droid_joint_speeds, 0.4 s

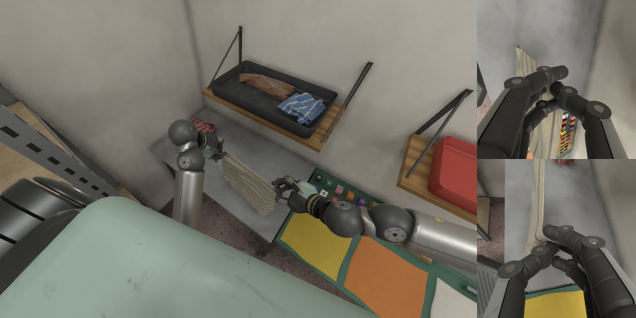R joints 68 51 -102 136 -18 -41 146, 422 1 289, 46 62 -64, 89 -31 33, 0, tips 0 -6 145, 23 -6 144, 0 10 149, -23 -1 144. L joints -1 -9 10 135 20 -104 132, 484 263 287, 51 -13 -85, 82 -25 52, 0, tips 0 1 143, 23 4 144, 0 -13 151, -23 2 144. Torso joints 852. Base. Head 23 54. Camera 121 27 828, 53 23 -81, 39 -92 0

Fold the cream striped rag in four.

[-0.08, -0.22, 0.06, -0.08, 0.00, 0.11, 0.25, 1.00, 0.000, 0.000, 0.000, 0.000, 0.000, 0.000, 0.000, 0.000, 0.000, 0.000, 0.000, 0.000, -0.05, 0.12, 0.18, 0.08, -0.06, -0.08, -0.07, 1.00, 0.000, 0.000, 0.000, 0.000, 0.000, 0.000, 0.000, 0.000, 0.000, 0.000, 0.000, 0.000, 0.002, 0.000, 0.000, 0.000, 0.00, 0.00]
